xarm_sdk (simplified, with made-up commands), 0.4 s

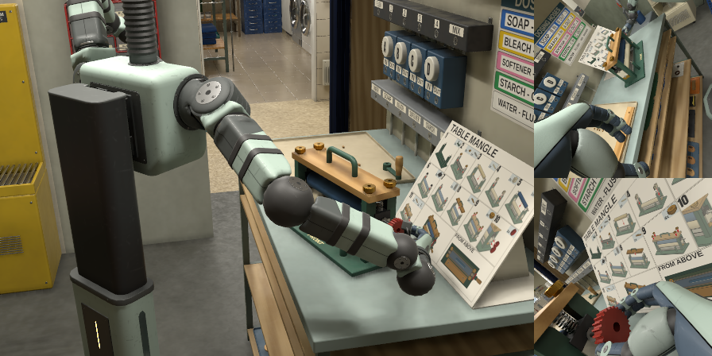R 282 -524 975, 37 93 0, 91 -37 -17, 37, tips 12 12 104, 19 61 105, 6 61 105, -9 36 47. L 350 320 1143, 2 0 -100, -25 97 -1, 37, tips 13 -14 104, 20 -64 105, 5 -64 105, -9 -34 55. Base. Camera -824 -1128 1605, 69 61 -38, 65 -76 -3
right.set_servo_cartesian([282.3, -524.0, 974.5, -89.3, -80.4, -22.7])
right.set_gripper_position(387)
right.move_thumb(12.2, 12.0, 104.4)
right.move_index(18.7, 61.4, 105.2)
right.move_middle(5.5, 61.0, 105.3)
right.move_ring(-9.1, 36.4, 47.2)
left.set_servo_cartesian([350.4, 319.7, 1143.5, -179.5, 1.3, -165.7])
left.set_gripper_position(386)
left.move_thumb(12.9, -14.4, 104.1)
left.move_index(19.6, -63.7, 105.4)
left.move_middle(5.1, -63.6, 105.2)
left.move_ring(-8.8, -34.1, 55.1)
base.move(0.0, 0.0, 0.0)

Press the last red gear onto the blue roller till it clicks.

right.set_servo_cartesian([286.3, -513.7, 974.5, -89.8, -80.9, -22.2])
right.set_gripper_position(229)
right.move_thumb(15.8, 47.9, 92.5)
right.move_index(17.8, 42.8, 100.2)
right.move_middle(5.0, 44.2, 99.2)
right.move_ring(-9.1, 36.5, 47.2)
left.set_servo_cartesian([350.4, 319.9, 1143.4, -179.4, 1.2, -165.7])
left.set_gripper_position(384)
left.move_thumb(12.6, -14.1, 104.3)
left.move_index(19.6, -64.0, 105.4)
left.move_middle(5.1, -64.0, 105.3)
left.move_ring(-8.8, -34.0, 54.6)
base.move(0.0, 0.2, 0.0)
